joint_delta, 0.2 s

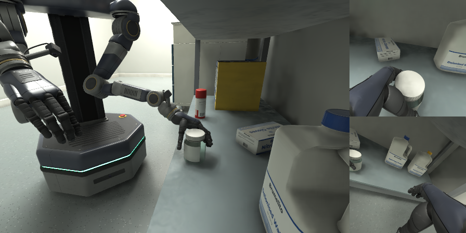R joints -5 24 3 108 17 -92 -14, 503 -114 220, 5 12 -99, 91 40 9, 96, tips 15 -12 123, 21 106 124, 4 106 125, -13 107 122, -28 104 102. L joints -76 33 111 93 -17 -27 39, 532 260 64, 63 -26 -73, -38 -92 0, 96, tips 15 11 123, 21 -105 125, 4 -106 125, -13 -106 122, -28 -104 102. Torso joints 109. Camera 927 -91 374, -78 52 -36, 56 83 -1

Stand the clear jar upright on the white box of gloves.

L500500500500500500500498t500497501i500505501m500504500r500504500l500503502
